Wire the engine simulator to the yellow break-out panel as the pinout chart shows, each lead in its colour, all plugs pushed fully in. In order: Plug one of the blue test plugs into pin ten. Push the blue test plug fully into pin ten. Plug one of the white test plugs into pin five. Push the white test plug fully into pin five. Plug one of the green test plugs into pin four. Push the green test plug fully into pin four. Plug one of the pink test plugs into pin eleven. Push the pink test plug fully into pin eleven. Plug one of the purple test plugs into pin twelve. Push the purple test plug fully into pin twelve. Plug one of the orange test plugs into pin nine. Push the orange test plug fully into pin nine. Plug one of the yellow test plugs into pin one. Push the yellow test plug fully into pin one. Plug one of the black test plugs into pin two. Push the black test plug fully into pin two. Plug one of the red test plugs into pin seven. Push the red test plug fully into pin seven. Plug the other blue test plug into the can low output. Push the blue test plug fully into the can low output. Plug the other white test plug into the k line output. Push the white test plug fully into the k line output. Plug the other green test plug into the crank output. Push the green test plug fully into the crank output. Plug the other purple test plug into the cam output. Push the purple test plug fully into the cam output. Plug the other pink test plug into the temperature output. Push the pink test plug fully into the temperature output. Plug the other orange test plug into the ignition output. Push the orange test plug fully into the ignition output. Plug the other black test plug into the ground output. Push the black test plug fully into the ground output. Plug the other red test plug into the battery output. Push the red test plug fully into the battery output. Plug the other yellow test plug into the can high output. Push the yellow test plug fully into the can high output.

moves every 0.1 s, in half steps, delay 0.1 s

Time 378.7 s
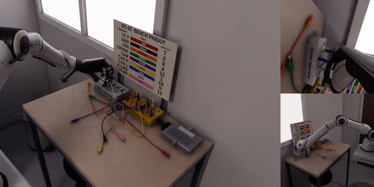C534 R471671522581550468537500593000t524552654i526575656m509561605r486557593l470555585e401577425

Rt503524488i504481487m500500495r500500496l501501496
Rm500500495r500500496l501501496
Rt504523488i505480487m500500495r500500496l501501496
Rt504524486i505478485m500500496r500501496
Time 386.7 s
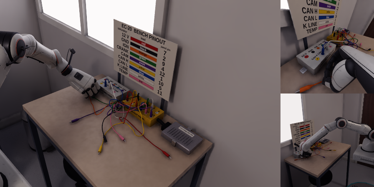C534 R444691528522589539587500450000t525556655i527575657m509562605r486557594l470556585e396583427

R495510493t500502499i500497499l500500499
R487504484t501504497i501494497m500499495r500500496l501500496
R475502474t500506497i501492496
R465500466t501515492i503484490m500500495r500500496l501501496
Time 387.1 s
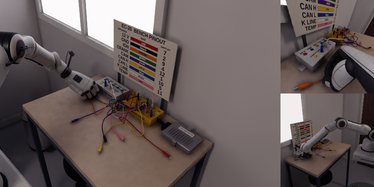C534 R441693526522589540587500450000t525557654i527574657m509561601r486557590l470556582e394581426

R460500463t503524486i505477484m500500495r500500496l501501496
R459500465t503524485i505477483r500500496
R454498474t504524486i505477483m500500496r500501496l500501497
R450498483m500500496r500501496l500501497
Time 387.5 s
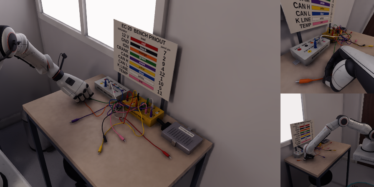C534 R432693519522589540587500450000t525559653i527573656m509561596r486557586l470557577e390575424

R449498489m500500496r500501496l500501497
R447498492m500501496r500501497l500501497
R445498490m500501497r499501497l500501497
R447498492m500502498r499502498l500501498
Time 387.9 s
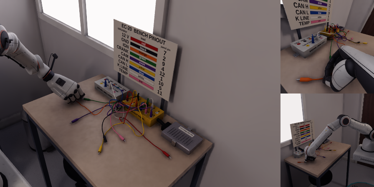C534 R422693517523589540587500450000t525559653i527573656m509562591r486558582l469559574e385574423

R458498494m500502498
R473498495r500502499
R487490498r500502499
R500480500500498500500
